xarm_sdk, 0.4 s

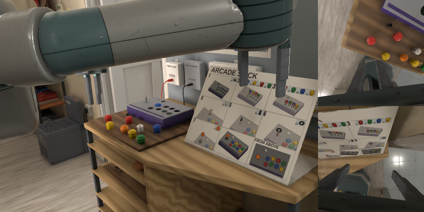R 677 -203 272, 0 0 -100, 0 -100 0, 128. L 368 466 124, -5 -17 -98, 70 -71 9, 30. Base. Camera 125 -826 496, 37 88 -31, 91 -41 -8
right.set_servo_cartesian([677.3, -202.6, 271.7, 179.9, 0.1, 0.0])
right.set_gripper_position(850)
left.set_servo_cartesian([368.1, 465.8, 123.8, 174.9, 9.2, 43.7])
left.set_gripper_position(196)
base.move(0.0, 0.0, 0.0)

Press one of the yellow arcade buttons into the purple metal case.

right.set_servo_cartesian([677.1, -202.6, 271.8, 179.9, 0.2, 0.0])
left.set_servo_cartesian([380.4, 434.1, 124.1, 175.5, 7.0, 34.4])
base.move(-0.2, 0.0, 0.0)
